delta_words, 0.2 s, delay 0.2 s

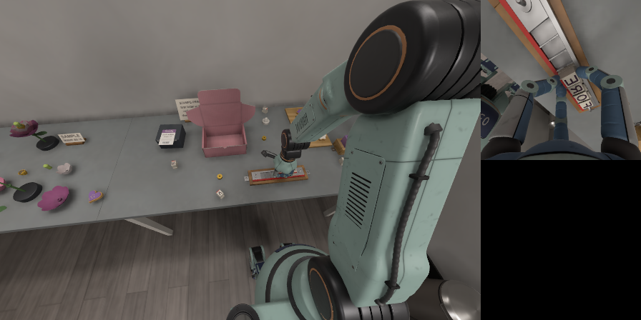R 181 653 340, 1 100 1, 82 -2 58, 18, tips 0 -6 146, 31 18 148, -7 5 146. Base. Head -6 57. Camera 700, 0 84 54, 100 0 0

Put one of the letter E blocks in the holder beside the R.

R down 2 near 1 tipaway 0 open 3t500497499i505503500m497501500 B500500500
